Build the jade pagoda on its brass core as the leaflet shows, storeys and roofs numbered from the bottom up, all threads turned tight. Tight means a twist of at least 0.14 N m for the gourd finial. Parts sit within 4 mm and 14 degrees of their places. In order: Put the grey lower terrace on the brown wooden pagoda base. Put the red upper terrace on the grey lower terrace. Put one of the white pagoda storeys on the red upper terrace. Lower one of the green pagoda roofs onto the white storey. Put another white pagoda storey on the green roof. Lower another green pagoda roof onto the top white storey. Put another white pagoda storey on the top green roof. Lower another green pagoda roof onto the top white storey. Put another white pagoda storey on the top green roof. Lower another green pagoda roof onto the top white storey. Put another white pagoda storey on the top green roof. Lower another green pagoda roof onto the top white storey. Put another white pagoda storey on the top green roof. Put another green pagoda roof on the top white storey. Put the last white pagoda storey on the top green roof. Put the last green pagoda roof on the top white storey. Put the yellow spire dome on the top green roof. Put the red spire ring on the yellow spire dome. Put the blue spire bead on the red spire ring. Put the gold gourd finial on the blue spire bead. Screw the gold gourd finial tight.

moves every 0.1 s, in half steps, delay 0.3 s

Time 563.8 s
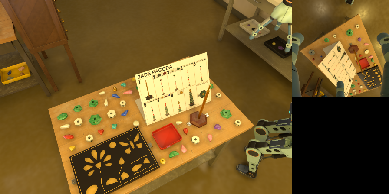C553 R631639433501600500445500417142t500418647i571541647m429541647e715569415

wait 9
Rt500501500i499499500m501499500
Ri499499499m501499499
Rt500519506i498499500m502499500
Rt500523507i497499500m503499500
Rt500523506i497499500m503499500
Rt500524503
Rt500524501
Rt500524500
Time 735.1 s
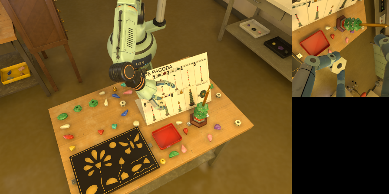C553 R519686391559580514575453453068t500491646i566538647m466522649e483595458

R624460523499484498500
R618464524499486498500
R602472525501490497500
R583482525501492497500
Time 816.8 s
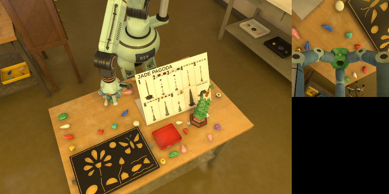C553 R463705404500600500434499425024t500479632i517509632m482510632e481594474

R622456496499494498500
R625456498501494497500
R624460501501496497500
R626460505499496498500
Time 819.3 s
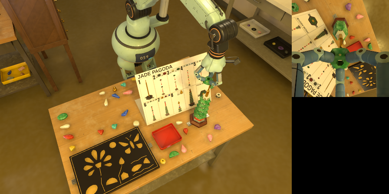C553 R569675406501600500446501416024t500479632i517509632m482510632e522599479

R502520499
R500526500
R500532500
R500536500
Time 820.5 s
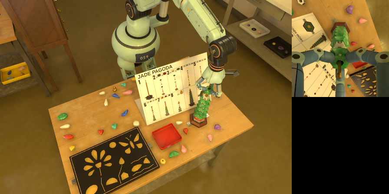C553 R572691406502600501445502416024t500479632i517509632m482510632e525604475

R500526500
R499522498
R501518497
R502514499
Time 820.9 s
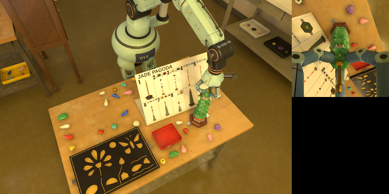C553 R572696406502600501445502416024t500479632i517509632m482509632e526606474

R502510499
hold
R499502498
hold
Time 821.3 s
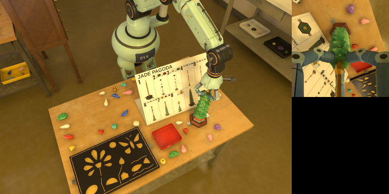C553 R572700406502600501445502416024t500479632i517509632m482509632e526607473

hold
R502502499t500503498i495497496m505498498
Rt500501500i498499499m502499500
Rt500499500i501501500m499500500
Rt500497500i503502500m497502500
Rt500495500i504503500m495503500
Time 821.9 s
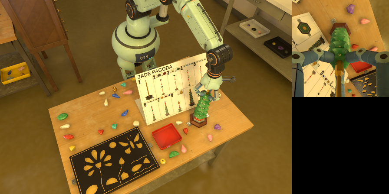C553 R572701406502600501445502416025t500479632i517509632m482509632e526607473

Rt500494500i506504500m495504500
Rt500497500m495504501
Rm497503501
Ri501501500m500501500
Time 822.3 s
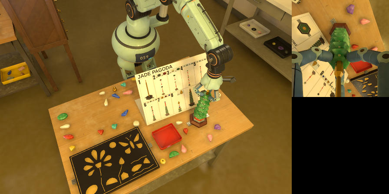C553 R572701406502600501445502416032t500475632i520511632m479511632e526607473

Rm501500500
R500498500
R500490500
R500480500
R500470500
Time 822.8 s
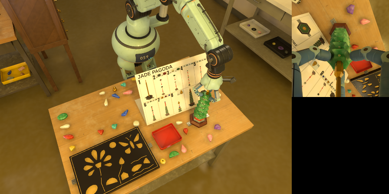C553 R572701406502600501445502416039t500472632i524514632m476514632e526607473

R500462500
R498450501
R498438501
R500428500500498500500
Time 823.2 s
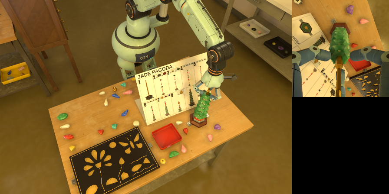C553 R572696406502600501445502416039t500473632i524514632m476514632e526606474

R503424501
R513432505500490500500
R529448511500482500500
R553464519501474502500
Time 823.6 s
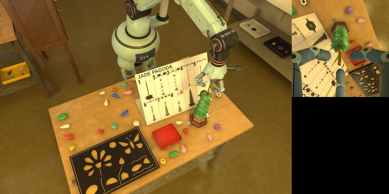C553 R572682406502600501446502416039t500473632i524514632m476514632e524602477

R575478527501468502500
R592502536500460500500
R599526546500452500500
R594552553500446500500
